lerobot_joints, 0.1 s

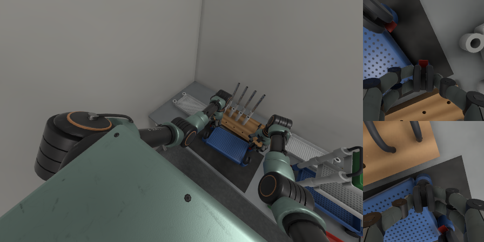R joints 43 -12 43 -9 -87 121, 619 -123 76, 0 0 -100, -39 -92 0, 23, tips 0 -19 145, 12 20 146, -12 22 146. L joints 41 -9 48 -7 -89 -120, 615 153 77, 0 0 -100, 58 81 0, 23, tips 0 20 145, 12 -20 146, -12 -20 146. Torso joints 769. Base. Head 37 55. Camera 111 44 768, 45 35 -82, 61 -79 0
{"right_j1.pos": 43.4, "right_j2.pos": -11.7, "right_j3.pos": 42.8, "right_j4.pos": -8.7, "right_j5.pos": -86.9, "right_j6.pos": 121.3, "right_grip.pos": 18, "right_thumb_x.pos": 0.0, "right_thumb_y.pos": -19.2, "right_thumb_z.pos": 145.1, "right_index_x.pos": 11.5, "right_index_y.pos": 20.0, "right_index_z.pos": 146.2, "right_middle_x.pos": -11.5, "right_middle_y.pos": 21.6, "right_middle_z.pos": 146.3, "left_j1.pos": 41.0, "left_j2.pos": -8.8, "left_j3.pos": 47.9, "left_j4.pos": -6.6, "left_j5.pos": -89.2, "left_j6.pos": -119.6, "left_grip.pos": 18, "left_thumb_x.pos": 0.0, "left_thumb_y.pos": 20.0, "left_thumb_z.pos": 144.9, "left_index_x.pos": 11.5, "left_index_y.pos": -20.5, "left_index_z.pos": 146.4, "left_middle_x.pos": -11.5, "left_middle_y.pos": -19.6, "left_middle_z.pos": 146.3, "t1.pos": 769.1, "forward.pos": 0.0, "left.pos": 0.0, "turn_left.pos": 0.0, "pan.pos": 37.4, "tilt.pos": 55.0}

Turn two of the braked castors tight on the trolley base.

{"right_j1.pos": 44.0, "right_j2.pos": -11.8, "right_j3.pos": 41.6, "right_j4.pos": -8.4, "right_j5.pos": -86.0, "right_j6.pos": 149.1, "right_grip.pos": 6, "right_thumb_x.pos": 0.0, "right_thumb_y.pos": -6.1, "right_thumb_z.pos": 139.7, "right_index_x.pos": 11.5, "right_index_y.pos": 9.9, "right_index_z.pos": 143.3, "right_middle_x.pos": -11.5, "right_middle_y.pos": 10.3, "right_middle_z.pos": 142.9, "left_j1.pos": 42.3, "left_j2.pos": -8.6, "left_j3.pos": 45.6, "left_j4.pos": -6.4, "left_j5.pos": -88.3, "left_j6.pos": -149.1, "left_grip.pos": 7, "left_thumb_x.pos": 0.0, "left_thumb_y.pos": 6.9, "left_thumb_z.pos": 140.1, "left_index_x.pos": 11.5, "left_index_y.pos": -10.2, "left_index_z.pos": 143.2, "left_middle_x.pos": -11.5, "left_middle_y.pos": -9.8, "left_middle_z.pos": 143.5, "t1.pos": 769.1, "forward.pos": 0.1, "left.pos": -0.1, "turn_left.pos": 0.0, "pan.pos": 37.4, "tilt.pos": 55.0}
